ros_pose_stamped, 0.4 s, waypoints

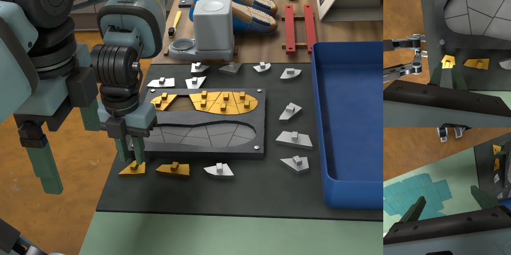R 424 -145 299, 0 0 -100, 0 100 0, 110. L 362 144 42, 0 1 -100, 99 -10 -1, 23. Base. Camera 715 -590 695, -23 77 -60, 97 23 -9
right_pose: {position: {x: 0.4240, y: -0.1448, z: 0.2991}, orientation: {x: 0.000, y: 1.000, z: 0.000, w: 0.000}}
right_gripper: {position: 0.1100}
left_pose: {position: {x: 0.3624, y: 0.1439, z: 0.0424}, orientation: {x: -0.743, y: -0.669, z: -0.001, w: 0.004}}
left_gripper: {position: 0.0233}
base: {forward: 0.0000, left: 0.0000, turn_left: 0.000}

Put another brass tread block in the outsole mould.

right_pose: {position: {x: 0.4239, y: -0.1447, z: 0.2989}, orientation: {x: 0.000, y: 1.000, z: 0.000, w: 0.000}}
left_pose: {position: {x: 0.3629, y: 0.1440, z: 0.0240}, orientation: {x: -0.743, y: -0.669, z: 0.000, w: 0.003}}
